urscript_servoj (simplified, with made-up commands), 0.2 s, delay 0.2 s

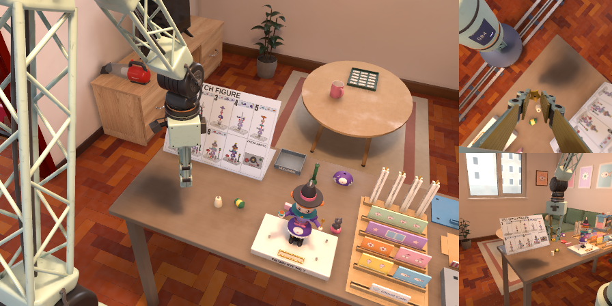R joints 4 15 132 3 33 -129, 535 -25 192, 0 2 -100, 84 55 1, 29. Torso joints 13. Camera -125 -415 956, 70 27 -66, 38 -92 3
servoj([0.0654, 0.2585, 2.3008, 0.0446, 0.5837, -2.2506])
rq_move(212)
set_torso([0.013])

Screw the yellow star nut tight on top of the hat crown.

servoj([0.2242, 0.2336, 2.2201, -0.0052, 0.6879, -2.3937])
rq_move(220)
